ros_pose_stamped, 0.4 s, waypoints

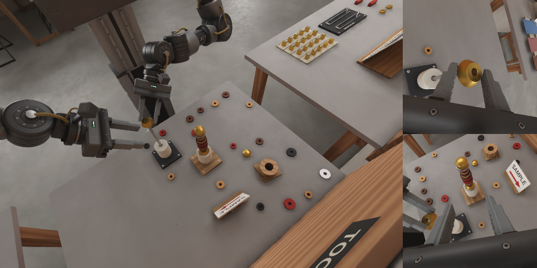R 459 -154 348, 17 68 -71, 97 -25 0, 47. L 351 -101 261, 45 -64 -62, -43 -76 48, 37. Base. Camera 788 -123 756, -48 22 -85, 57 81 -11
right_pose: {position: {x: 0.4587, y: -0.1536, z: 0.3478}, orientation: {x: -0.730, y: -0.566, z: -0.301, w: 0.235}}
right_gripper: {position: 0.0466}
left_pose: {position: {x: 0.3513, y: -0.1005, z: 0.2607}, orientation: {x: 0.890, y: -0.133, z: 0.301, w: 0.317}}
left_gripper: {position: 0.0366}
base: {forward: 0.0000, left: 0.0000, turn_left: 0.000}

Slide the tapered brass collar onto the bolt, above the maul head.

right_pose: {position: {x: 0.4582, y: -0.1533, z: 0.3482}, orientation: {x: -0.730, y: -0.566, z: -0.301, w: 0.234}}
left_pose: {position: {x: 0.3553, y: -0.1027, z: 0.2526}, orientation: {x: 0.889, y: -0.134, z: 0.301, w: 0.318}}
left_gripper: {position: 0.0006}
